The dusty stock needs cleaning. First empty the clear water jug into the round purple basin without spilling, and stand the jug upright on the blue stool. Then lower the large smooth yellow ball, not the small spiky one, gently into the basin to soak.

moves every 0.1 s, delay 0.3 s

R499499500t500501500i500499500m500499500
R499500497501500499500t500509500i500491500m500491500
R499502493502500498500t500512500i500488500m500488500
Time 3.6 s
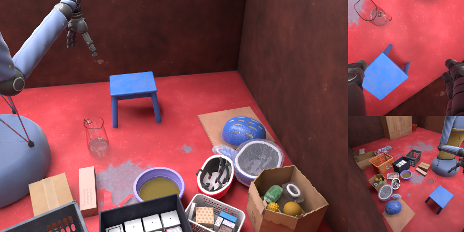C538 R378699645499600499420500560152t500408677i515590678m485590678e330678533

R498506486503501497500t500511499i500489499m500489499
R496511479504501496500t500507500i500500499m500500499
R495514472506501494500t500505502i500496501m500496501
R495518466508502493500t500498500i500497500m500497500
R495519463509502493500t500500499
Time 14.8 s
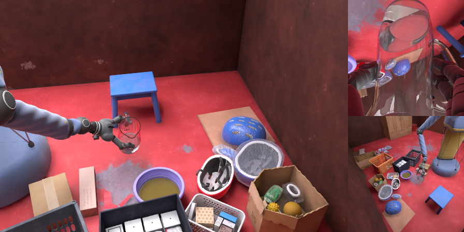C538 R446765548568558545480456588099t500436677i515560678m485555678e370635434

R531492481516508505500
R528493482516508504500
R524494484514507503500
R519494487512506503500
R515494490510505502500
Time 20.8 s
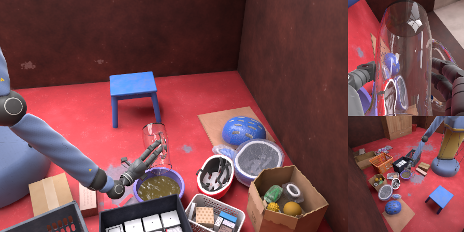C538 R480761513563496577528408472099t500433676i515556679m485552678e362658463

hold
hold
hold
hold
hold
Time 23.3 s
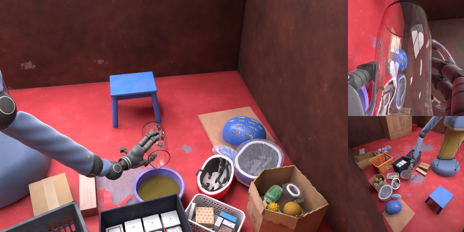C538 R478762526563523574521403512099t500433676i515556679m485552678e365644442

R484465550483490495500
R484466552485489494500
R483468553486488494500
R483470554487488494500
R483471555487488493500
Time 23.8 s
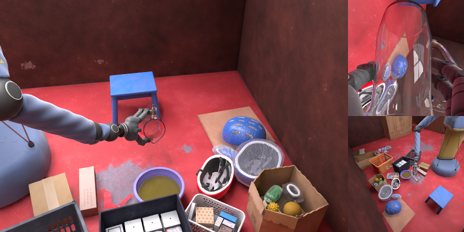C538 R472751546558545568510413549099t500433676i515556679m485552678e381625431

R483473556487488492500e526499521
R484475555488489492500e524503524
R483475557489489492500e519510527
R481478557489488492500
R482480556490488491500
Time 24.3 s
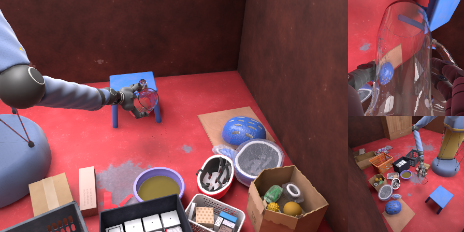C538 R462735579550558564484434573099t500433676i515556679m485552678e396620437

R482481557490488490500
R482484557490488490500
R481485558491488490500
R481488558492488489500
R481490559493488489500
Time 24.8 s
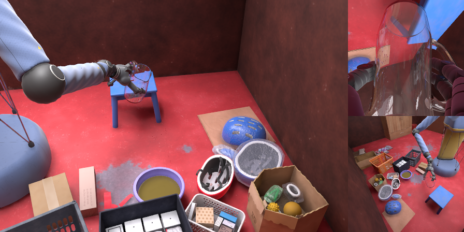C538 R452726611548564560457457580099t500433676i515556679m485552678e404629454

R481494558493488489500e505520550
R482497554493489489500
R485502547495490491500
R487507538496492493500
R490511527498494494500
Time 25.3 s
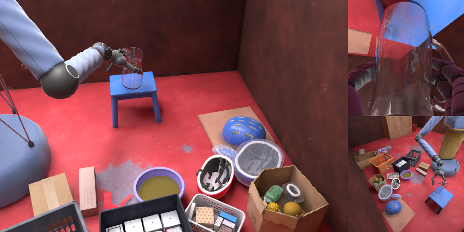C538 R443722643548565560433483572099t500433676i515556679m485552678e406642479

R492513518499496496500
R496513508
R498512502500500500500
R499510499500500500500
R499506499
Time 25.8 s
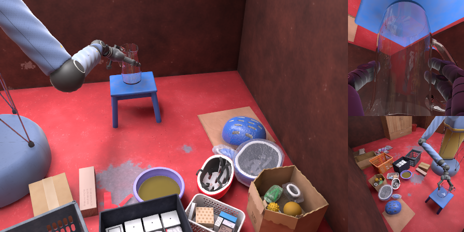C538 R437728663548563562422498563099t500433676i515557679m485552678e405649498

R499502499
hold
R499500498
hold
Ri500472497m500473496
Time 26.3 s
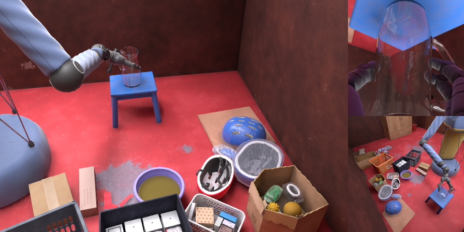C538 R437733664548562562422498563099t500433676i515557678m485552678e403651500

hold
hold
R499497499501500500500
hold
hold
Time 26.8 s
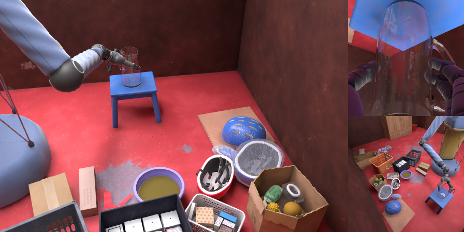C538 R436733664548562562422498563099t500434676i515557678m485553678e403651500

hold
R499497499501500500500
hold
hold
hold
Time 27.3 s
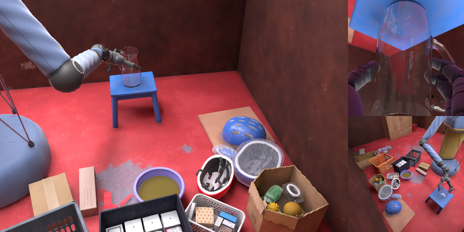C538 R436733664548562562422498563099t500434676i515557678m485553678e403651500

Rt500535498i500473497m500474497
R500498500499500500500t500517500i500487499m500488499
Rt500499500i500500501m500501500
R499498500t500498500i500501500m500501500
Rt500497500i500502500m500502500
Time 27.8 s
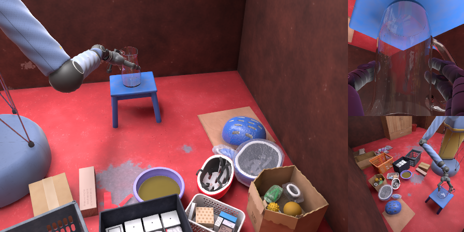C538 R436733664548562562422498563099t500434676i515557678m485553678e403651500

Rt500497500i500503500m500503500
Rt500494500i500509500m500513500
Rt500494500i500510500m500515500
Rt500499500
hold
